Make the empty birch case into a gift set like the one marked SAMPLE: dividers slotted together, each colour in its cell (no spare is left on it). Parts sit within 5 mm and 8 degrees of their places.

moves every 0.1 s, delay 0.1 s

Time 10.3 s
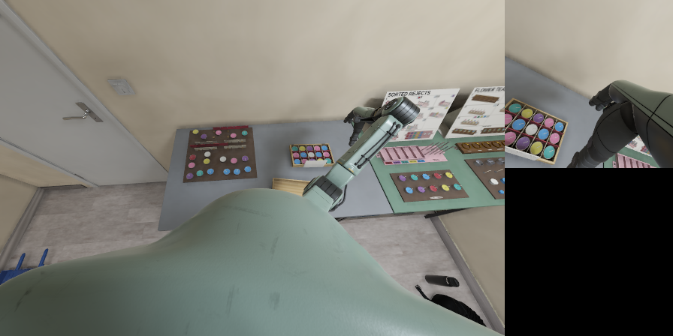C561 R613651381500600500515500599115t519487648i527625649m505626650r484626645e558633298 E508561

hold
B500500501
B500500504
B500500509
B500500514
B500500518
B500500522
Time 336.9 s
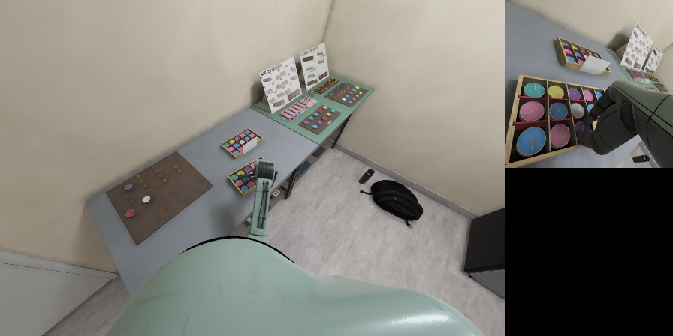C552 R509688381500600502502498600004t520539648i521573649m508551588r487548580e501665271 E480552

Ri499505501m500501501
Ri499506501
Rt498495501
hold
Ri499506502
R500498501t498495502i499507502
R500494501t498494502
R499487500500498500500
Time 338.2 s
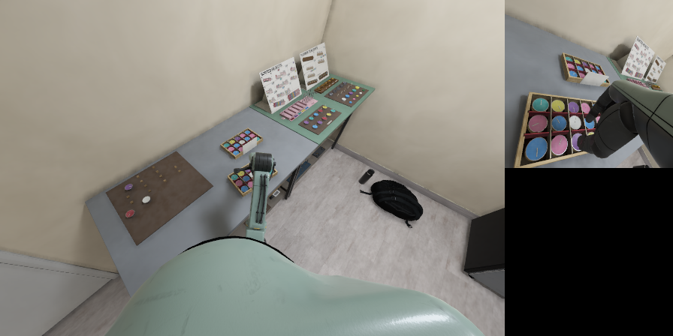C552 R502672380500600502494498600017t519531649i520581650m508553590r487548580e501663277 E480552

R449486492499491500500t500490500i499510500
R447492491499492500500t500489500i500511500
R446496491499492501500t500488500i500511500
R447499492499491501500t500488500i500511500
R447500492499491501500t500488500i500511500
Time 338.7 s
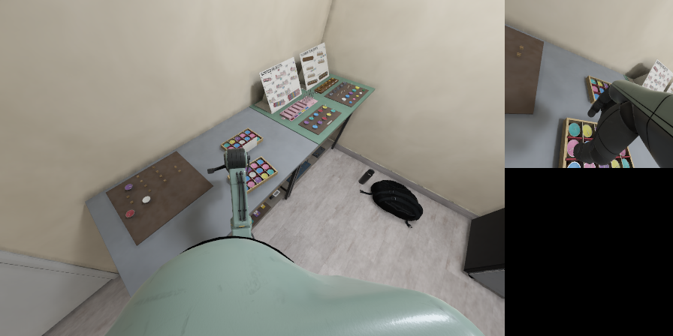C552 R474667375501600501477499597041t519515649i519598651m508553590r487548580e493662279 E480552

R448500492500492501500t500489500i500511500
R455500493500493500500t500489500i500511500
R462500494500494500500t500489500i500511500
R473500496500495501500t500489500i500511499
R483500497499497501500t500489499i500510498
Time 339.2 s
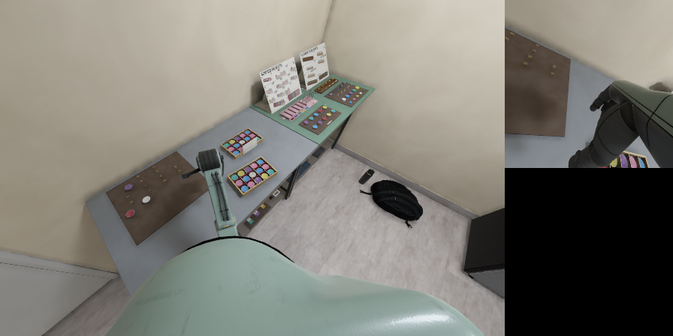C552 R449667372501600501464500593068t519497649i519616651m508553590r487548580e485661280 E480552

R492500498t500492498i500507498
hold
hold
hold
hold
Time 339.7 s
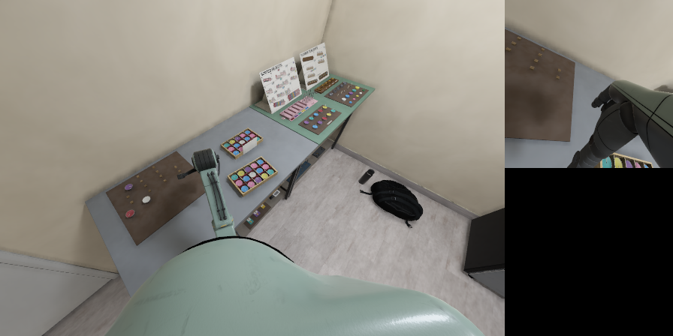C552 R445667371500600500463500593083t519487647i519625648m508553590r487548580e484661280 E480552

hold
hold
hold
hold
hold
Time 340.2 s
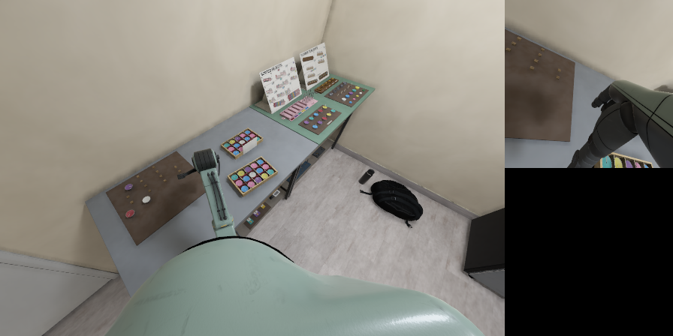C552 R446667371500600500463500593083t519487647i519625648m508553590r487548580e484661280 E480552

done
